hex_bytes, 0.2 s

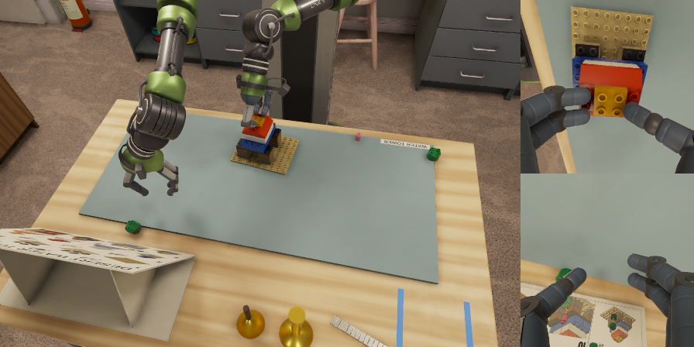R -293 722 510, 0 100 0, 99 0 14, 44, tips 0 -31 145, 12 30 146, -12 30 146. L -53 695 695, -1 100 -2, -35 -2 -93, 30, tips 0 24 127, 12 -24 129, -12 -24 130. Base. Camera 816, -5 80 60, 100 6 0

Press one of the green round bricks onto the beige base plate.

8038037FD800800800A688008008008008008008008008008377FD7798058037E4B06800807810800800800800800800800800800
